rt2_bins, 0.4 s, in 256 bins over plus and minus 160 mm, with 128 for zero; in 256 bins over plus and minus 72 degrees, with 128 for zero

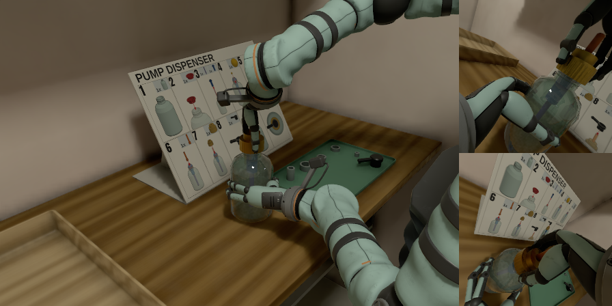R 484 47 174, 0 0 -100, 72 -70 0, 46, tips 11 7 105, 20 66 106, 5 65 106. L 479 60 79, 79 -56 -24, -58 -81 0, 81, tips 13 14 101, 18 -82 106, 4 -81 106. Base. Camera 44 629 513, 58 -68 -45, -76 -64 -2

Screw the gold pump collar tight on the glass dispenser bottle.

0 129 129 127 129 128 193 79 129 127 128 128 134 128 128 135 128 128 128 128 128 128 128 39 128 128 128 128 128 128 128 128 128 128 128 128
